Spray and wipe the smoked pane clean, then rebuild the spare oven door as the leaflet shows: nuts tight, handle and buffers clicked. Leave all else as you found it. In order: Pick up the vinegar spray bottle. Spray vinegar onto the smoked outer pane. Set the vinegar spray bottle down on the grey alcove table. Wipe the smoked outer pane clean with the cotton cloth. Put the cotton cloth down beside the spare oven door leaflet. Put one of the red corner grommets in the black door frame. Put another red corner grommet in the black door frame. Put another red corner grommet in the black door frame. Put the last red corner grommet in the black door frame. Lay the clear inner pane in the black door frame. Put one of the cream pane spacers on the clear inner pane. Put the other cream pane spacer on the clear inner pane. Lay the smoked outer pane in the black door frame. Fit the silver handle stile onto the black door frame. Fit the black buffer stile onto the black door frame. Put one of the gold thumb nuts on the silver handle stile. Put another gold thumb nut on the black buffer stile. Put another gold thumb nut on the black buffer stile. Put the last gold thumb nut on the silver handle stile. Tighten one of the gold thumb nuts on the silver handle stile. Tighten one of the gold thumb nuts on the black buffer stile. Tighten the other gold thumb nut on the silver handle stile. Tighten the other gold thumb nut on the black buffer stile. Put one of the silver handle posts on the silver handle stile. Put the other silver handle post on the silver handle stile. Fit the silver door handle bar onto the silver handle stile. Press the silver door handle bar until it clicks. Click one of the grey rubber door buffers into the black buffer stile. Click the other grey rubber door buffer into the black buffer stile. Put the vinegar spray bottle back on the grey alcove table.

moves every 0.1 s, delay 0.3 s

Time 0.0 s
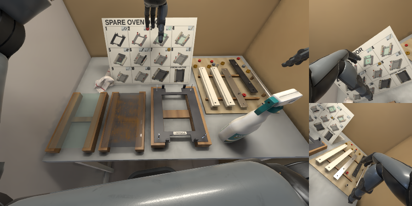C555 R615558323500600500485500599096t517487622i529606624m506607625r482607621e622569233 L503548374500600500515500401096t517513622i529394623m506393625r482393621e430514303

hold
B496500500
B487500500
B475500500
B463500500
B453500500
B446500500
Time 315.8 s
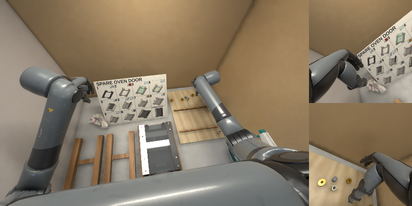C555 R573655397500600500511500599095t517492623i529602625m506605625r487540567e579604284 L424602337500600501515501401035t517479623i526428625m506427625r487460566e407607243

Rt500512500i499490500m500488500
Rt500516500i499490500m500488500
Ri499490500m500488500
Rt500508500i499489500m500488500
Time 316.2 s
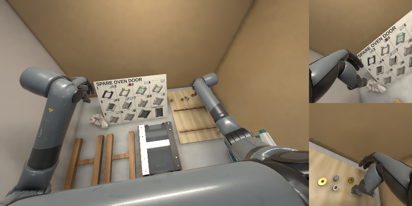C555 R573659398500600500511501599062t517509624i527587625m506589625r487540567e579605284 L424602337500600501515501401035t517479623i526428625m506427625r487460566e407607243

R501500501t500501500i499494500m500493500
Rt500501500i500495500m500495500
Ri500497499m500499499
Rt500506499i500495499m500497499r500500498
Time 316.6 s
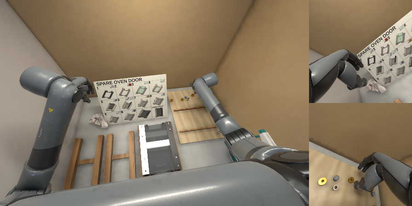C555 R573659398500600500511500599035t517523624i526573625m506574625r487540567e579604285 L424602337500600501515501401035t517479623i526428625m506427625r487460566e407607243

Rt500501500i500499500m500499500r500500501
Rt500499500i500501500r500500501
R500508500t500498500m500499500r500500501
R499520501t500499500m500499500
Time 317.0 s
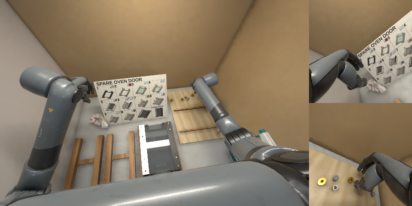C555 R573659398500600500511500599028t517525623i525568624m506571624r487540566e579604285 L424602337500600501515501401035t517479623i526428625m506427625r487460566e407607243

R499527501
R500527501
R499522501
R499516500
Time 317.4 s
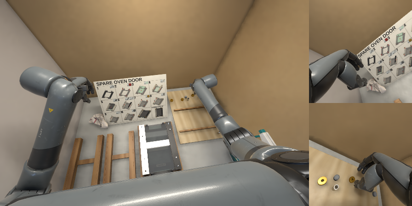C555 R573665398500600499511501599030t517524623i526570624m506570624r487540567e576605286 L424602337500600501515501401035t517479623i526428625m506427625r487460566e407607243

R500510499
hold
hold
hold
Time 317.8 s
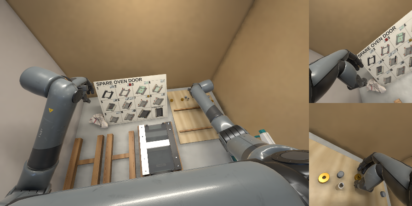C555 R573674398500600499511501599030t517524623i526570624m506570624r487540567e574604288 L424602337500600501515501401035t517479623i526428625m506427625r487460566e407607243

Rt500505500i500496500m500495500
hold
Ri500496500m500495500
Rt500504500i500496500m500495500
Rt500503500i500496500m500495500
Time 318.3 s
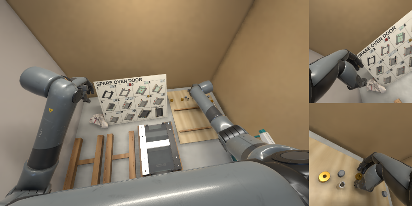C555 R573674398500600500511500599026t517525623i525568624m506568624r487540567e574604288 L424602337500600501515501401035t517479623i526428625m506427625r487460566e407607243

Rt500504500i500496500m500495500
Rt500499500i500496500m500499500
Ri500495500m500501500
Rt500503499i500499500m500498499
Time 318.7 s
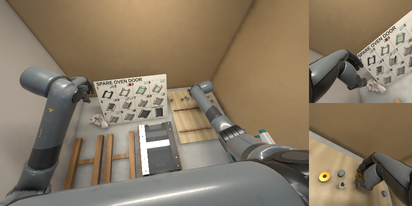C555 R573674398500600500511500599017t517529624i525563624m506562625r487540567e574604288 L424602337500600501515501401035t517479623i526428625m506427625r487460566e407607243

Rt501509498i500499499m500496498r500500497
Rt501507499i500501499m500497499
Rt500505499r500500497
Ri500498499r500500497
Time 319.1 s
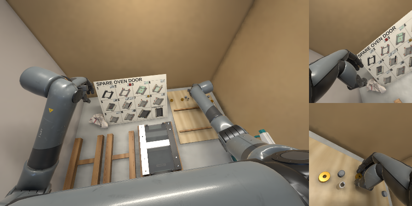C555 R573674398500600500511500599016t517529624i525561625m506561625r487540567e574604288 L424602337500600501515501401035t517479623i526428625m506427625r487460566e407607243

Rt500505499m500497499r500500497
hold
Rt500506499r500501498
Rr500501498
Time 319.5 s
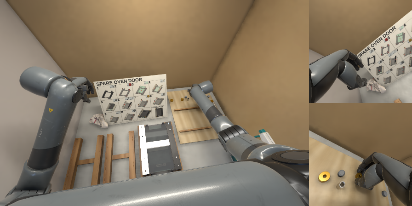C555 R573674398500600500511500599015t517530623i525562624m506561625r487540563e574604288 L424602337500600501515501401035t517479623i526428625m506427625r487460566e407607243

Rm500496499
Ri500497500r500501498
R501493500
R501483500
R500467500t501507498
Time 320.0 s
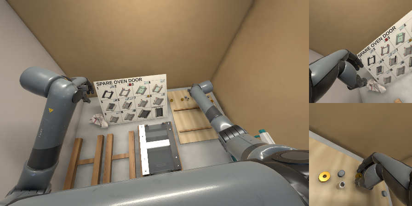C555 R573674398500600500511500599015t517530624i525562624m506561625r487541559e574604288 L424602337500600501515501401035t517479623i526428625m506427625r487460566e407607243

R500452500m500496498r500500499
R493450495i500497499
R483460486500501500500t500507498m500495498r500501499
R469476476499503500500
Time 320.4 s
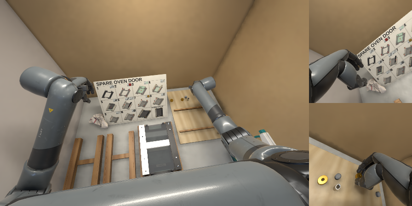C555 R573660398500600500511500599014t517531624i525562625m506561625r487542558e578605285 L424602337500600501515501401035t517479623i526428625m506427625r487460566e407607243

R457490467499504500500
R451498461500504500500r500500499
R450500460500504500500e486515472
R449501460499504500500
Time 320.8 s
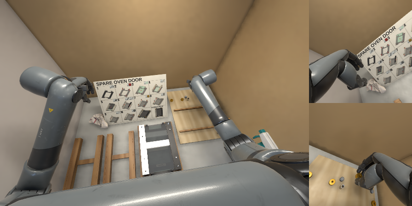C555 R561649389500600500515500599014t517530623i525562625m506561625r486543557e576609277 L424602337500600501515501401035t517479623i526428625m506427625r487460566e407607243

R449501460499504500500
R449501460499503500500 L500500500
R449500461500503500500e487506482
R449500460500504500500e493503487
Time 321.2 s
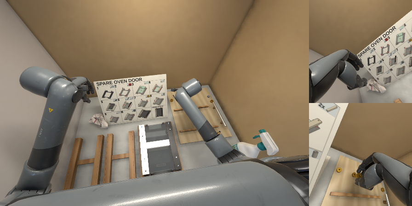C555 R539648371500600500521500598014t517530623i525562625m506561625r486543556e569615265 L424602337500600501515501401035t517479623i526428625m506427625r487460566e407607243

R450500460499504500500e497501494
R450501461499504501500e496501499
R450501461500504501500e492501502
R449500461499504500500e491500507
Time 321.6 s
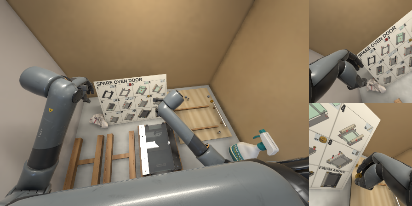C555 R518648354500600501527500596014t517530623i525562625m506561625r486543556e565617259 L424602337500600501515501401035t517479623i526428625m506427625r487460566e407607243

R450500461499504500500e490498516
R455503464500503500500e485500511
R462508470500503500500e479502500
R470511477e479502495
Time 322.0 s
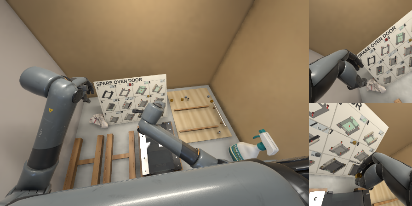C555 R496648336499600501533499594014t517530623i525562625m506561625r486543556e562617262 L424602337500600501515501401035t517479623i526428625m506427625r487460566e407607243

R479512483499502500500e485501495
R488509490
hold
R499500500
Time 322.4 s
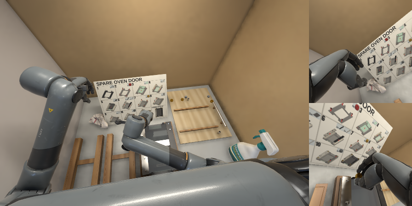C555 R483652325500600501537499593014t517530623i525562625m506561625r486543556e554618261 L424602337500600501515501401035t517479623i526428625m506427625r487460566e407607243

R500500500
hold
hold
hold
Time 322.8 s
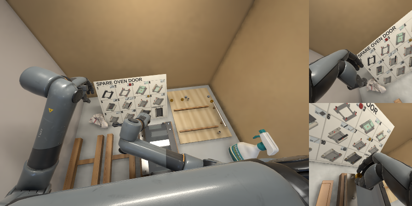C555 R481653324500600501537500593014t517530623i525562625m506561625r486543556e553618260 L424602337500600501515501401035t517479623i526428625m506427625r487460566e407607243

R499501500
R497502501
R496502502
R496502502
R496504502
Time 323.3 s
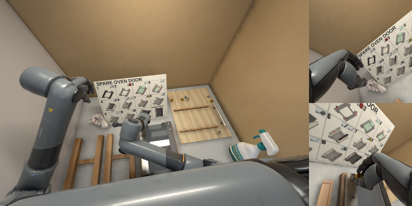C555 R481654325500600500537500593014t517530623i525562625m506561625r486543556e552618261 L424602337500600501515501401035t517479623i526428625m506427625r487460566e407607243

R498505501t502508498
R499504501
R500504500
R500504500
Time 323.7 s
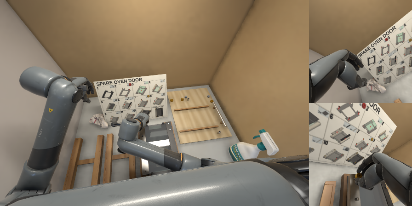C555 R479655325500600500537500593014t517531623i525562625m506561625r486543556e551617261 L424602337500600501515501401035t517479623i526428625m506427625r487460566e407607243

R500504500
R500504500
R500505500
R500498500t500507498
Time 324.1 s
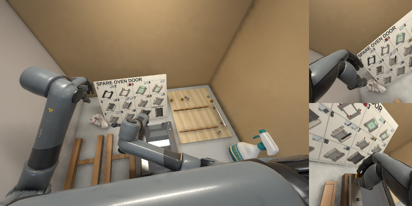C555 R479657326500600500537500593014t518531623i525562625m506560625r486543556e551617261 L424602337500600501515501401035t517479623i526428625m506427625r487460566e407607243

hold
hold
hold
hold
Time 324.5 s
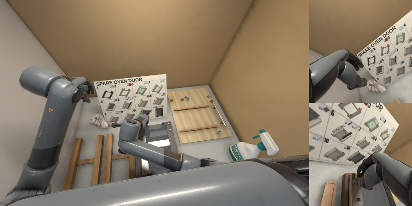C555 R479657325500600500537500593014t518530623i525562625m506560625r486543556e551617261 L424602337500600501515501401035t517479623i526428625m506427625r487460566e407607243

hold
R500501500
R500502500
R501503500
R501504500
R500504500
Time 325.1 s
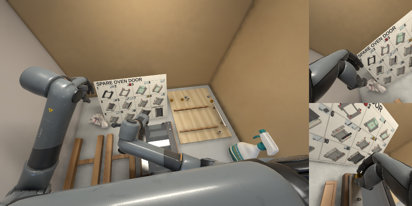C555 R479657326500600500537500593014t517530623i525562625m506560625r486543556e551617261 L424602337500600501515501401035t517479623i526428625m506427625r487460566e407607243

R500504500
hold
R501501500
hold
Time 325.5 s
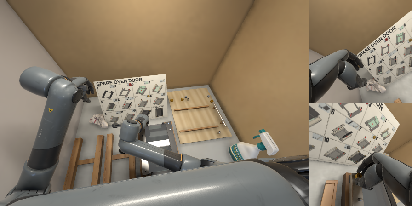C555 R479659326500600500537500593014t517530623i525562625m506560624r486543556e551617261 L424602337500600501515501401035t517479623i526428625m506427625r487460566e407607243

hold
Rt500504499i500499499m500498499
Rt500501500i500500501m500500501
Rt500499500i500501500m500501500
Rt500498500i500502500m500502500
Rt500498500i500503500m500503500
Rt500497500i500503500m500503500
Rt500495500i501506500m500508500r500499504
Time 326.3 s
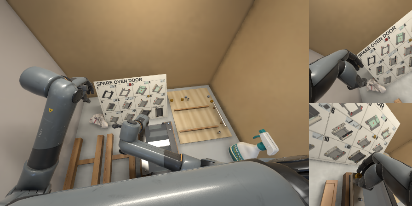C555 R479659325500600501537500593017t517528624i525563625m506561625r486543556e551617261 L424602337500600501515501401035t517479623i526428625m506427625r487460566e407607243

Rr500499505
Rt500498500r500499505
Rr500499505
Rr500499505
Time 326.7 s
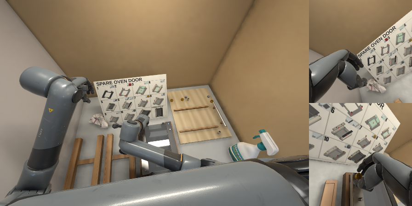C555 R479660325500600500537500593028t517524624i525568625m506568625r487542559e551617261 L424602337500600501515501401035t517479623i526428625m506427625r487460566e407607243

Rr500499504
R500494500
R500482500r500500501
R509476504500501500500r500500501
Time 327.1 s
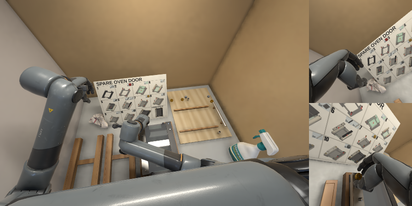C555 R479660325500600500537500593030t517523624i526570625m506570625r487541565e551617261 L424602337500600501515501401035t517479623i526428625m506427625r487460566e407607243

R525478511500504500500
R542486518500507500500
R553493524500509500500e527499500
R559498527500510500500e529498500
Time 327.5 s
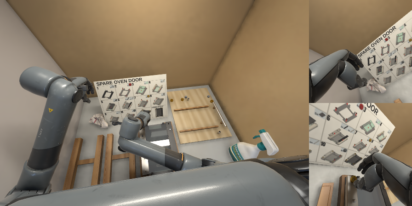C555 R485651328500600501539500592030t517523624i526570625m506570625r487540567e553618261 L424602337500600501515501401035t517479623i526428625m506427625r487460566e407607243

R560500527500511500500e527497499
R560499527500511500500
R559499527500510500500
R560499526500510499500
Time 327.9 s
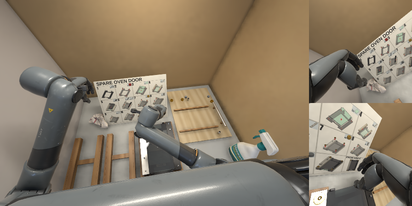C555 R509650339499600500553500585030t517523624i526570625m506570625r487540567e565617260 L424602337500600501515501401035t517479623i526428625m506427625r487460566e407607243

R560499527501510499500e520494504
R560499527501510499500e520493507
R560499527500510500500e517493508
R560499527500511500500e514493509
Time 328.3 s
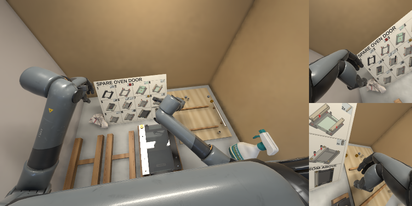C555 R535649351499600500565501576030t517523624i526570625m506570625r487540567e574615261 L424602337500600501515501401035t517479623i526428625m506427625r487460566e407607243

R560499527500511499500e513493512
R559499527501510499500e513492514
R560499526501510500500e512491515
R560499526500510500500e510489518
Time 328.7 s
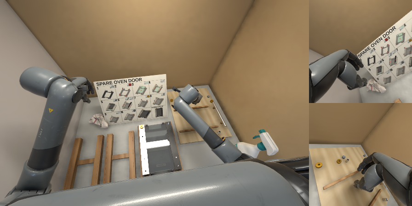C555 R562649363499600500576501565030t517523624i526570625m506570625r487540567e581612265 L424602337500600501515501401035t517479623i526428625m506427625r487460566e407607243

R559499526500510499500e509488522
R556505525501510499500e507488522
R550515523501510500500e503489522
R539522517500508500500
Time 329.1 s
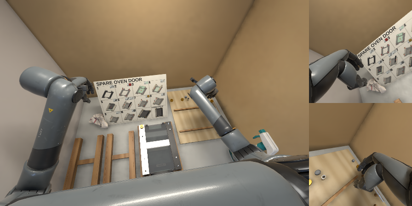C555 R588649375499600500585501552030t517523624i526570625m506570625r487540567e585607273 L424602337500600501515501401035t517479623i526428625m506427625r487460566e407607243

R526522511500506499500
R513516505501504499500
R503508501
hold
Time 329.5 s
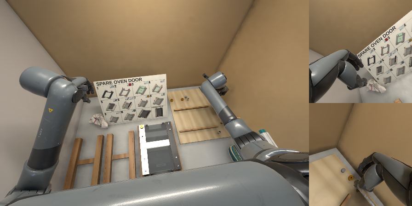C555 R606657383499600499591501541030t517523624i526570625m506570625r487540567e585603282 L424602337500600501515501401035t517479623i526428625m506427625r487460566e407607243

hold
R500500500
R500507501
R500519501
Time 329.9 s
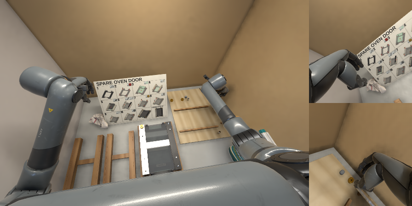C555 R607659384499600500592501540030t517523624i526570625m506570625r487540567e585603283 L424602337500600501515501401035t517479623i526428625m506427625r487460566e407607244

R500526500
R500528500
R499524500
R499517500
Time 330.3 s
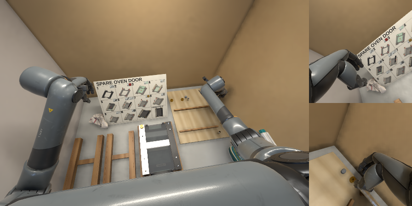C555 R607666384499600500592501540030t517523624i526570625m506570625r487540567e583603284 L424602337500600501515501401035t517479623i526428625m506427625r487460566e407607243

R500509500
R500504500
hold
hold
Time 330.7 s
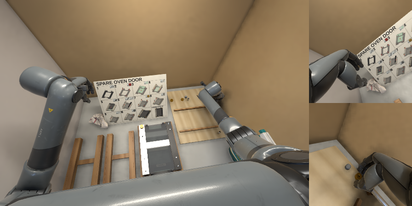C555 R607674384499600500592501540030t517523624i526570625m506570625r487540567e580603286 L424602337500600501515501401035t517479623i526428625m506427625r487460566e407607243

Rt500505500i500495500m500495500
hold
Rt500505500i500495500m500495500
Rt500505500i500495500m500495500
Rt500505500i500495500m500495500
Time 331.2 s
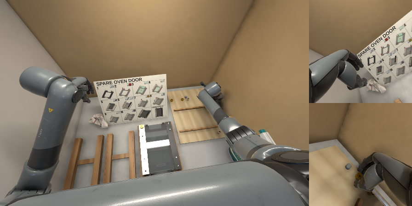C555 R607674384499600500592501540024t517526624i525566625m506567625r487540567e580603286 L424602337500600501515501401035t517479623i526428625m506427625r487460566e407607243

Rt500505500i500495500m500495500
Rt500501500i500499500m500494500
Rt500505499i500498499m500498499
Rt500509498i500496499m500497498r500500497
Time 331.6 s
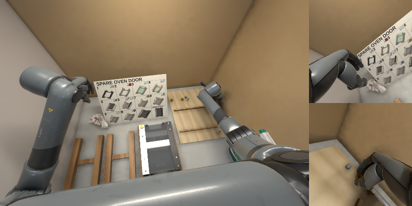C555 R607674384499600500592501540016t517529624i525562625m506562625r487540567e580603286 L424602337500600501515501401035t517479623i526428625m506427625r487460566e407607243

Rt500510497i500496499
Rt501511497i500495499m500496498r500500497
Rm500495498r500500497
Rr500500497
Rr500500497
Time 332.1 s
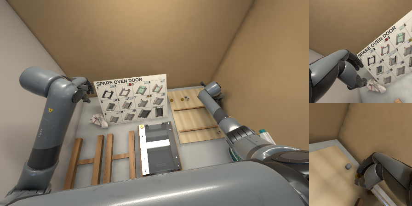C555 R607674384499600500592501540014t517530624i525561625m506561625r487540564e580603286 L424602337500600501515501401035t517479623i526428625m506427625r487460566e407607243

hold
Rr500500497
hold
hold
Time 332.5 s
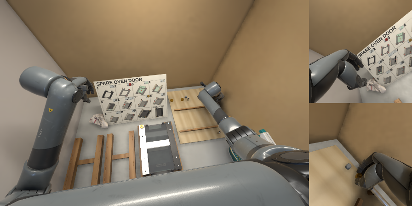C555 R607674384499600500592500540014t517530624i525561625m506561625r487540560e580603286 L424602337500600501515501401035t517479623i526428625m506427625r487460566e407607243

R500488500r500501498
R500474500
R500456500
R497446497500499500500r500502499e516497491
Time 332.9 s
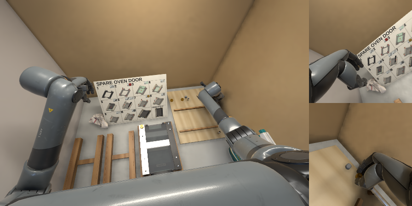C555 R606672384499600500592501540014t517530624i525561625m506561625r487541558e581603285 L424602337500600501515501401035t517479623i526428625m506427625r487460566e407607243

R484454489500495500500
R469470480499491500500
R455485472499488500500
R446495467499486500500
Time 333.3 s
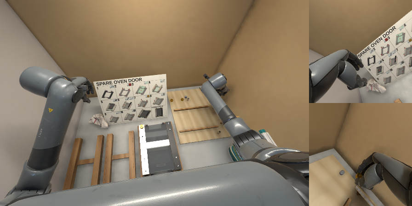C555 R604653382499600501590500543014t517531624i525561625m506561625r486543556e586603280 L424602337500600501515501401035t517479623i526428625m506427625r487460566e407607243

R442500464499485500500e499511466
R441501464500485500500e499508468
R442501464500485500500e498507471
R442501463499484501500e496506474
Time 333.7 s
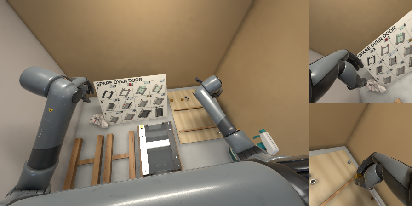C555 R582648368500600501580500560014t517531624i525561625m506561625r486543556e587609265 L424602337500600501515501401035t517479623i526428625m506427625r487460566e407607243

R442501463499484501500e496505477
R441501464499484500500e495504481
R441501464499485500500e494504484
R443502464499485501500e493504486
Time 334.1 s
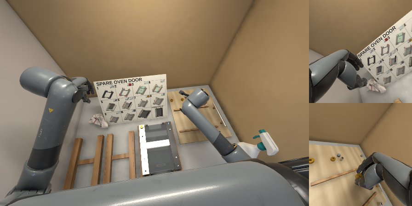C555 R557648352500600501564499577014t517531624i525561625m506561625r486543556e586611254 L424602337500600501515501401035t517479623i526428625m506427625r487460566e407607243

R449505468499486501500e494503489
R456509472500488501500e494503492
R468512480500491501500e495502495
R479512487499494500500
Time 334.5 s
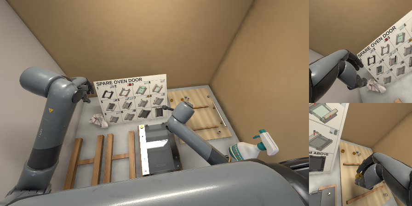C555 R533649337500600500546500589014t517531624i525561625m506561625r486543556e583613248 L424602337500600501515501401035t517479623i526428625m506427625r487460566e407607243

R489508493
R497503498500499501500
hold
hold
